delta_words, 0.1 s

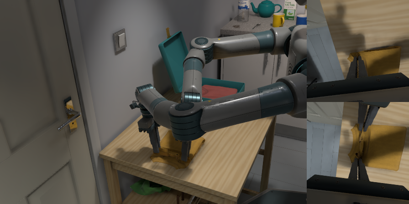R 71 821 1052, -11 99 6, 50 1 87, 4. L -43 822 1119, 10 99 -7, 50 1 87, 5. Base. Camera 858, -3 47 88, 100 7 0

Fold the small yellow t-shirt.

R left 1 down 3 near 1 open 10 L left 1 down 3 near 2 open 15 B500500500
